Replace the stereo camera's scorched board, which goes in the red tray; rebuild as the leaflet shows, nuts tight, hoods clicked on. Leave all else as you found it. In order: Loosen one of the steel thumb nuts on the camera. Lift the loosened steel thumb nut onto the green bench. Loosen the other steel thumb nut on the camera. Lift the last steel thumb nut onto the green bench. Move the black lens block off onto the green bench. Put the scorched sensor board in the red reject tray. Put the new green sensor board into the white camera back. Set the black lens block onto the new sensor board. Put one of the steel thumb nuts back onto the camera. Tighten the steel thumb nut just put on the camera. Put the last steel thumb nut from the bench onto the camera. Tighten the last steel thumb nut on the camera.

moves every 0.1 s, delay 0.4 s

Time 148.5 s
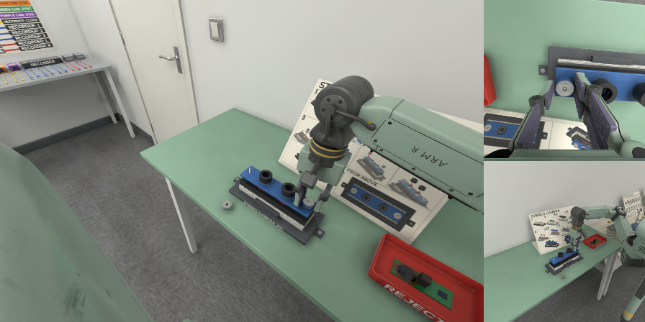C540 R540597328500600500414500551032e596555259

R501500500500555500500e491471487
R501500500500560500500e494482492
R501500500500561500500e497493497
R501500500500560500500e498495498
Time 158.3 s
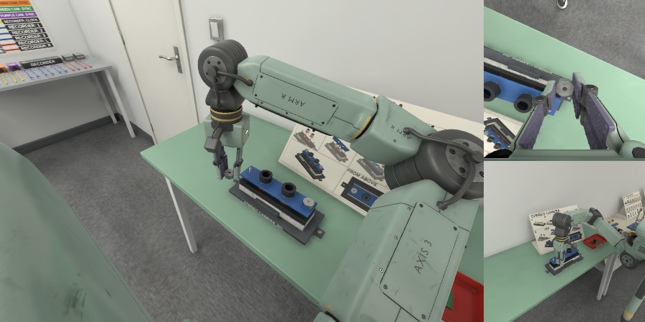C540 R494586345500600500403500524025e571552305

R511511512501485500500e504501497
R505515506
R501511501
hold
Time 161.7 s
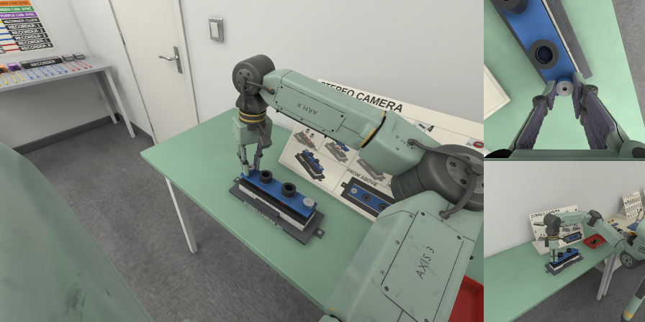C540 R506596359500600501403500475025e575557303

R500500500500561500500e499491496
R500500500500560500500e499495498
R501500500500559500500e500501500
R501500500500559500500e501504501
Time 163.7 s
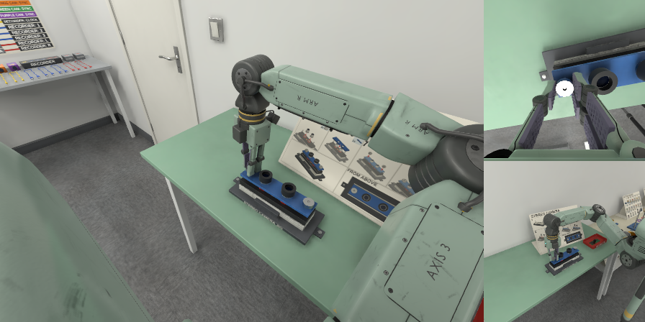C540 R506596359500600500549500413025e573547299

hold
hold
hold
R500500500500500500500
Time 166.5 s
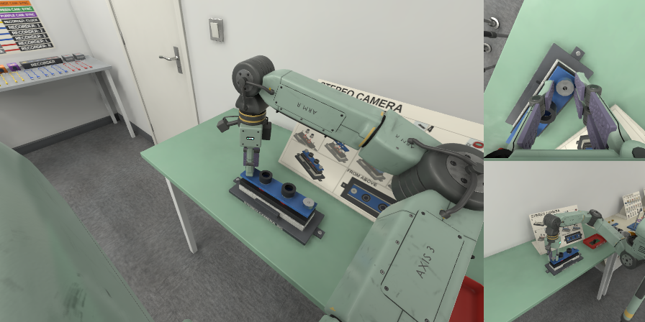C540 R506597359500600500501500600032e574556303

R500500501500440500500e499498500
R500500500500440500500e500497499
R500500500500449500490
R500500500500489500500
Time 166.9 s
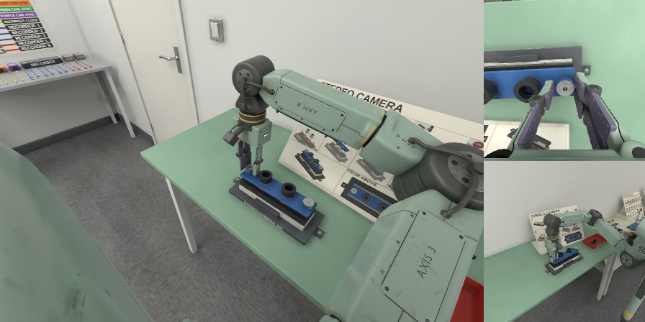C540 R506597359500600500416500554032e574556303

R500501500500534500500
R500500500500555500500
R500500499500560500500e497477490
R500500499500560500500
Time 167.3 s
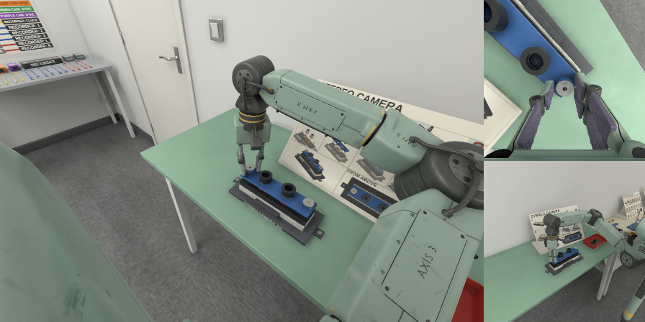C540 R506597359500600500401500483032e574556303

R500500500500560500500e499493497
R500500500500561500500e500499500
R500500500500559500500e500501501
R500500500500560500500e499497499
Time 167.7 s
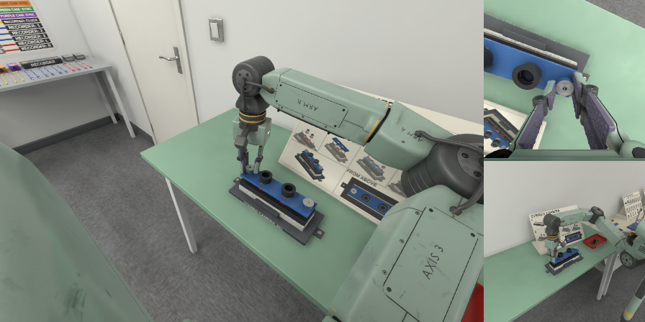C540 R506597359500600500412500548025e574550300

R500500500500560500500e500500500
R500500500500560500500e500502501
R500500500500560500500e500502501
R500500500500560500500e500500500
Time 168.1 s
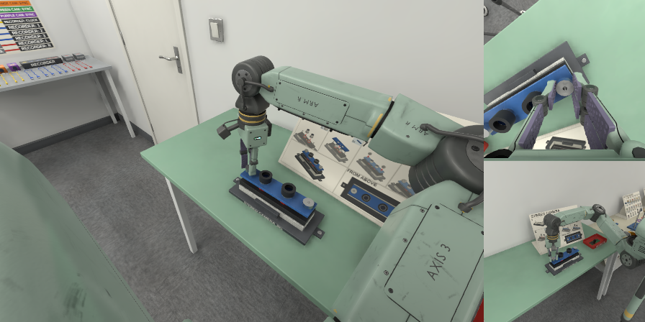C540 R506597359500600500482500598025e573547299

R501500500500559500500e500500500
R501500500500561500500e500500500
R501500500500561500500e501500499
R501500500500560500500e501503501
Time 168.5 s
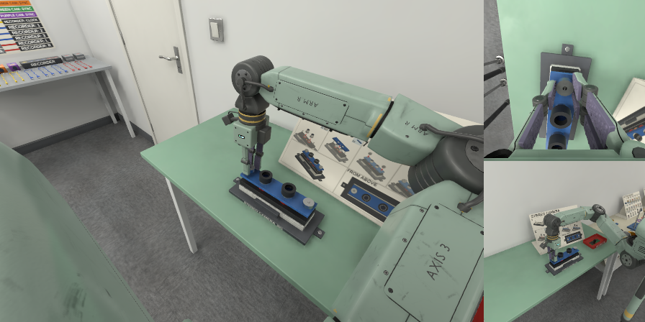C540 R506597359500600500574500567025e573547299

R501500500500561500500e501500499
R501500500500560500500e501501500
R501500500500560500500e500497498
R501500499500559500500e501500499
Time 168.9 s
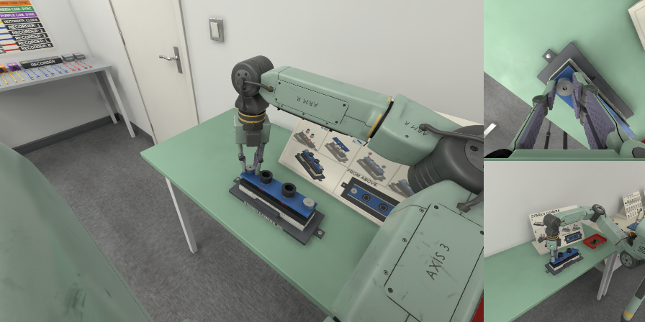C540 R506597359500600500600500496025e573547299

R501500499500560500500e501499498
R501500499500559500500
R501500499500555500500
R501500499500535500500
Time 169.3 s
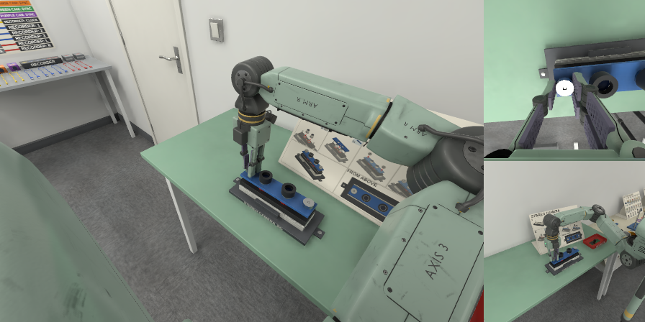C540 R506597359500600500558500419025e573547300

R501500499500513500500
hold
hold
R501500499500475500510e503512505
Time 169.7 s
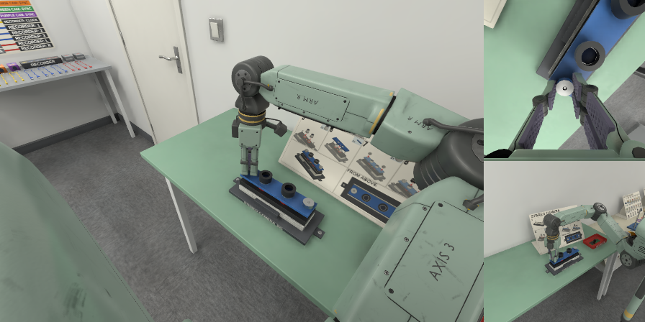C540 R506597359500600500475500403025e572543298

R501500499500450499507
R501500499500439499500
R499500499499439500500
R499500500499440500500e503523510
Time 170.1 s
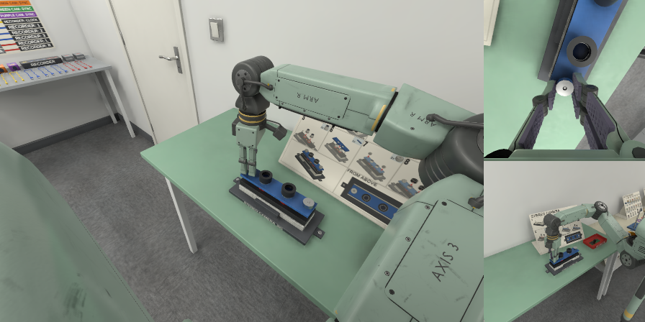C540 R506597359500600501464500407025e572542297

R500500501500440500500
R500501500500440500500e501512505
R500500499500440500500e500502501
R500500500500440500500
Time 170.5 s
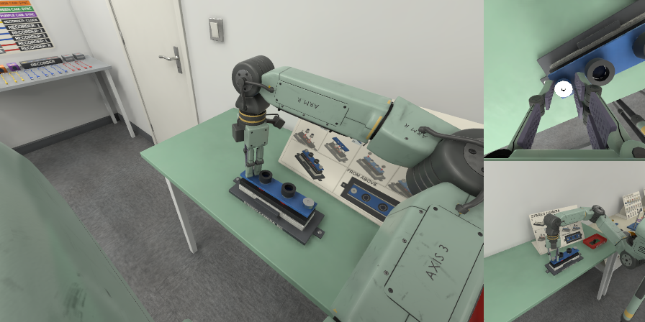C540 R506597359500600500543500410032e574550300

R500500500500440500500e500498499
R500500500500441500500
R500499500501440500500e500498499
R500501500500439500500e500500500
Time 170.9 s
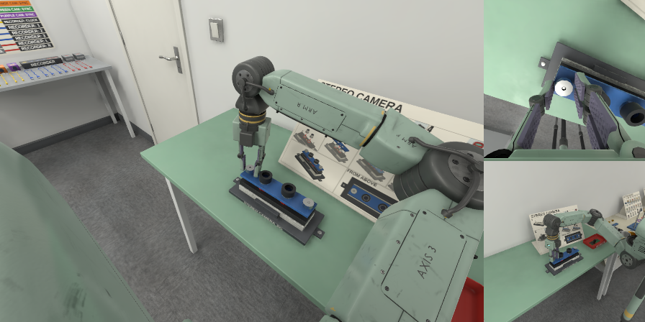C540 R506597359500600500597500478032e574556303

R500500500500440500500e500498499
R499500500500441500500e500500500
R500500500500441500500e500502501
R500500500500441500500e500500500
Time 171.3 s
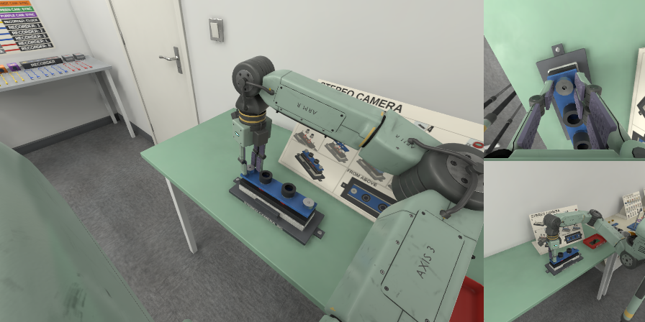C540 R506597359500600500578500562032e574556303

R500500500500440500500
R500500500500441500500e500497499
R500500500500439500500
R500499500500439500500e500498499
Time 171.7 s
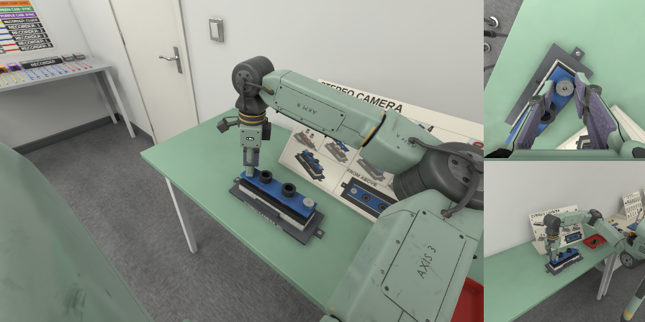C540 R506597359500600500501500600032e574556303

R500501500500441500500e500499499
R500500500500440500500e500498499
R500500500500449500490e500495498
R500500501500491500500
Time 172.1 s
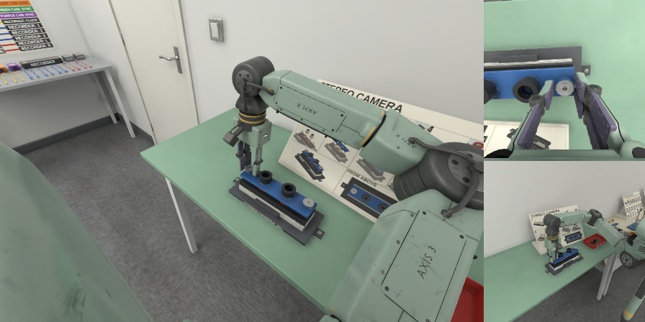C540 R506597359500600500422500562032e575557303

R500500500500534500500
R500500500500556500500
R500500500500560500500
R501500500500560500500e498489495
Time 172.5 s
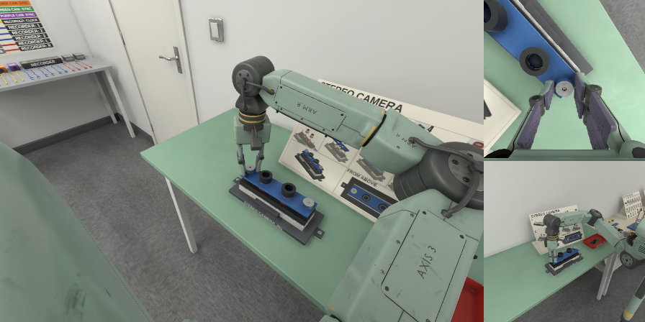C540 R506597359500600500402500481031e574554302

R501500500500559500500e499494497
R501500500500560500500e500499500
R501500500500560499500e500499500
R501500500500561500500e500503502
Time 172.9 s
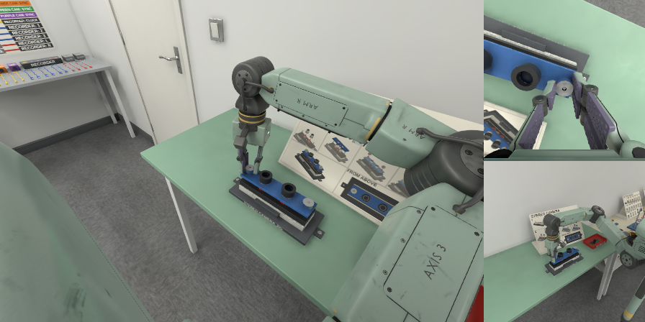C540 R506597359499600500413500549025e574549300

R501500500500559500500e500499499
R501500500500559500500e500502501
R501500499500560500500e499498499
R501500499500560500500e500501500
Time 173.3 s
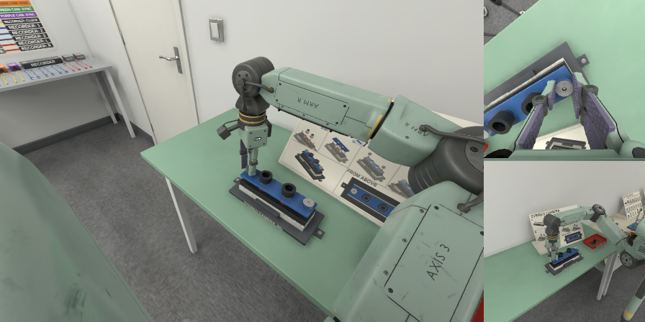C540 R506597359500600500483500599025e573547299

R501500499500560500500e499498500
R501500499499560500500e500501501
R501500499499559500500e500501501
R500500499500559500500e500502501
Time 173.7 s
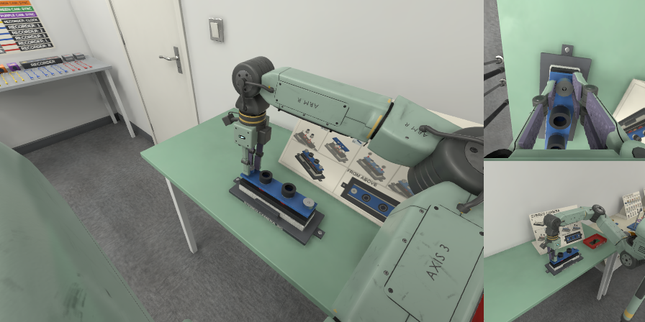C540 R506597359499600500566500575025e574547299

R500500499500560500500e500499500
R500500499500560500500e500501501
R500500499500559500500e500499499
R500500499500560500500e500501500
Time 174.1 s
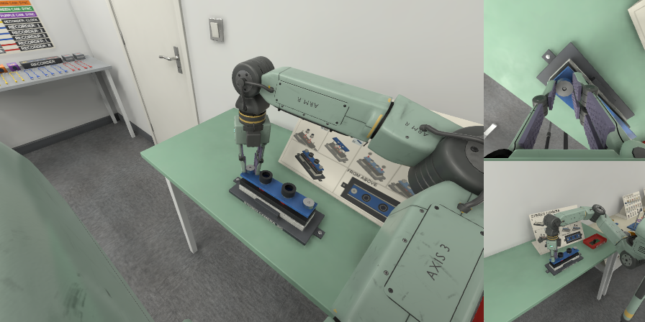C540 R506597359500600500600500495025e574547299

R500500499500560501500
R500500500500560501500e500496498
R500500500500556500500e500498499
R500500500500535500500
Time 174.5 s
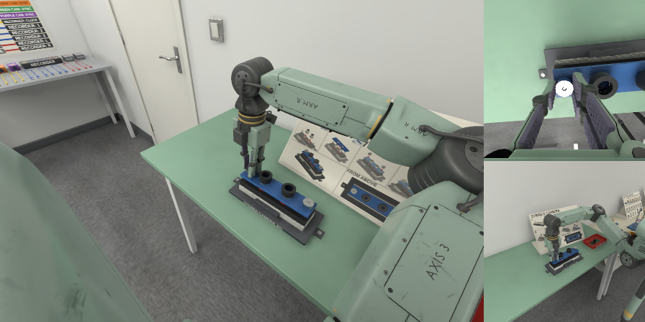C540 R506597359500600501559500419025e573547299

R500499500500512500500
hold
hold
hold
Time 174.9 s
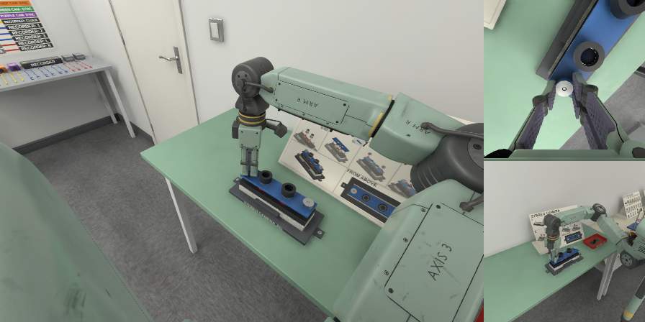C540 R506597359500600501474500403025e573546299

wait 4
R500498500500475500510
R500498500500450500507
R500498500500441500500e503521509
R500498500500440500500
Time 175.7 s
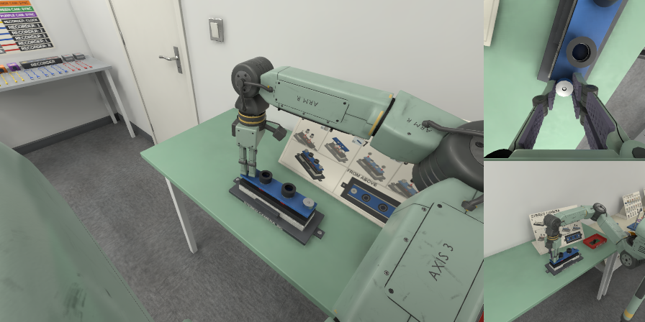C540 R506597359500600500464500407025e573545298

R500499500500439500500
R500501499500440500500e500510505
R500501500500440500500e500504502
R500500500500441499500e499503502
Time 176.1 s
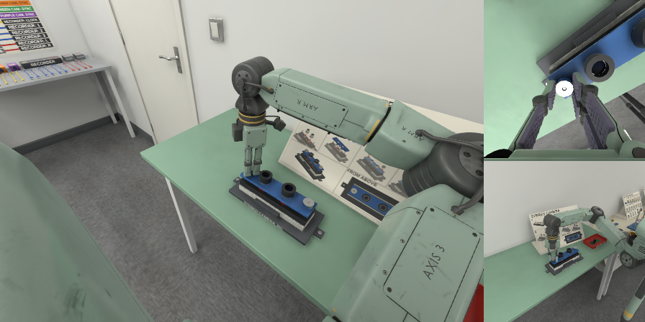C540 R506597359500600500533500405026e574551301

R500500500500441499500e499499500
R500500500500440500500
R500500500500440500500e500498499
R500500500500439500500
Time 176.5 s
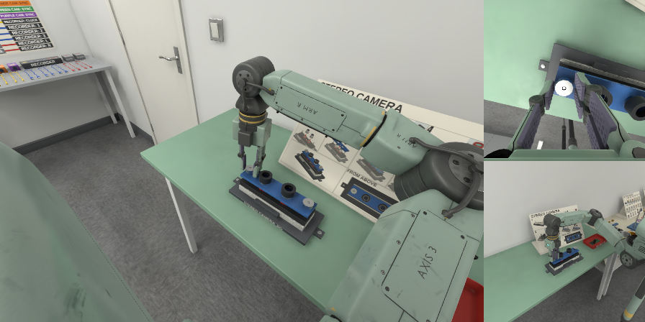C540 R506597359500600500597500478032e574556303

R500499500500441500500e500495498
R500500500500441500500
R500500500500441500500e500497499
R500501500500440500500e500500500
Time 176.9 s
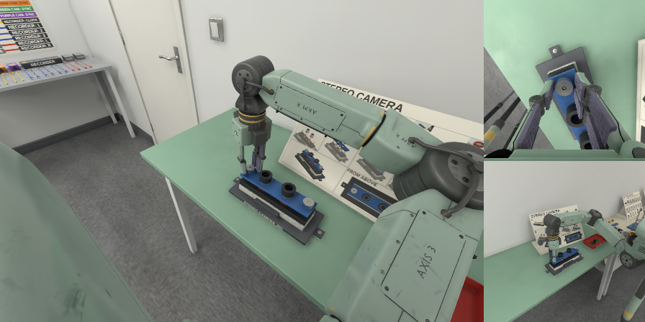C540 R506597359500600500585500553032e574556303

R500500500500441500500e500500500
R500500499500439500500e500500500
R500500500500439499500e500502501
R500500500500439499500e499498500
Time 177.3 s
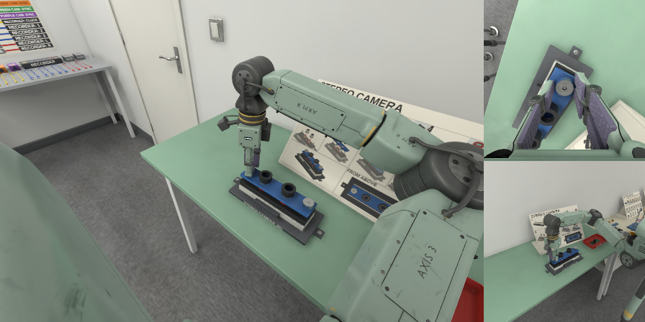C540 R506597359500600500512500599032e574556303

R500500500500440500500
R500499500500440500500e500498499
R500500500500441500500e500500500
R500500500500447500490
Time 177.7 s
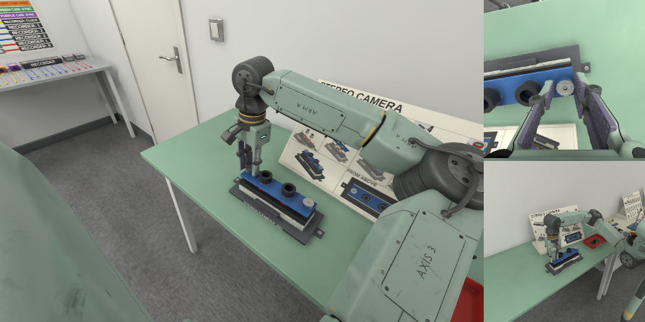C540 R506597359500600500430500571032e574556303

R500501500500489500500
R500500501500535500500
R500500500500556500500
R500499499500559500500e498478491
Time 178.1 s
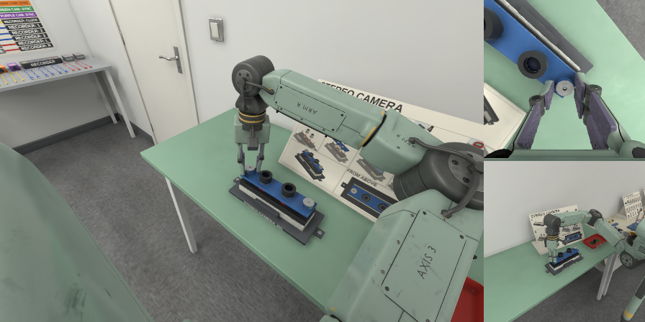C540 R506597359500600500400500491032e575556303

R500499499500560500500
R500499499500560500500
R500499500500561500500e499493497
R500499500500561500500e501504502
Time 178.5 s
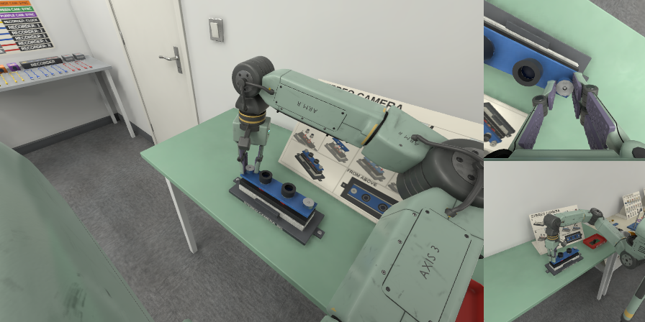C540 R506597359500600500412500548025e574551301

R500499500500560500500e500502501
R500499500500560500500e500501500
R500499500500560500500e500499499
R500499500500559500500e501500500
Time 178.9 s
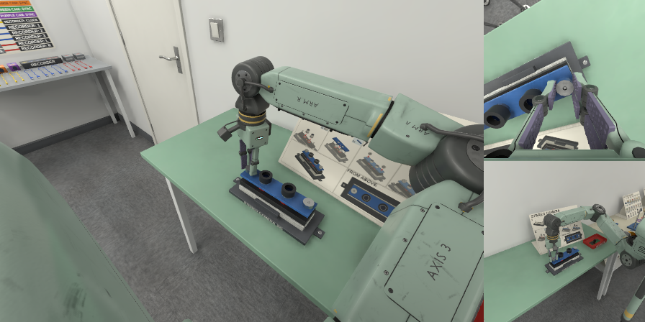C540 R506597359500600500472500596025e573547299

R500499500500559500500e500498499
R500499500500560500500e501500499
R501499500500561500500e500499499
R501499500500559500500e501503501
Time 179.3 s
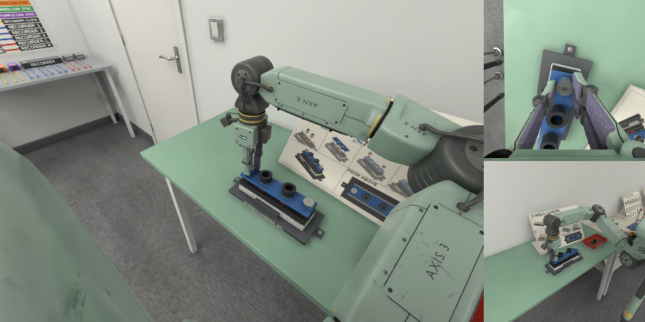C540 R506597359500600500558500582025e573547300

R501499500500560500500e500499499
R501499500500560500500e501501500
R501499500500560500500e500497498
R501499500500560500500e500500500
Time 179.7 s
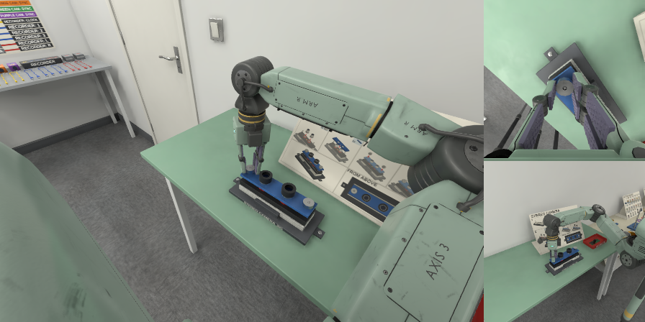C540 R506597359500600500600500507025e573547299

R501499499500559499500e500497498
R501499499500559500500e500500500
R501499499500561500500e500497498
R501499499500556500500
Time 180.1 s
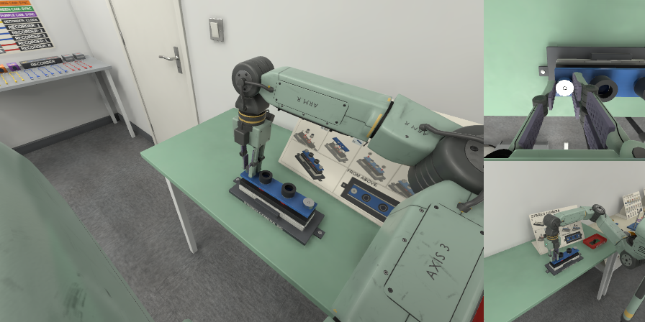C540 R506597359499600500567500425025e573547299

R501499499500535500500
hold
hold
hold
